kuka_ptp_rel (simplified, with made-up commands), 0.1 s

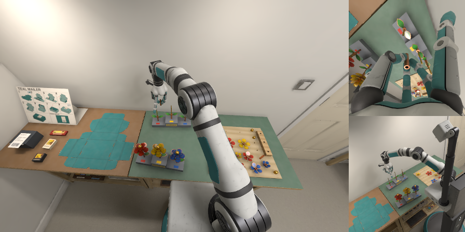R joints -28 51 58 0 72 115, 671 331 268, 0 0 -100, 6 -100 0, 8, tips 0 -12 146, 98 -32 141, 7 9 147, -7 9 147, -98 -31 141. Torso joints 802. Base. Camera 20 194 894, 64 4 -76, 6 -100 0

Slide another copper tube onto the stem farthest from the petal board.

PTP_REL {A1 -0.75, A2 2.65, A3 -3.54, A4 0.01, A5 0.89, A6 0.75}
GRIP(0.0)
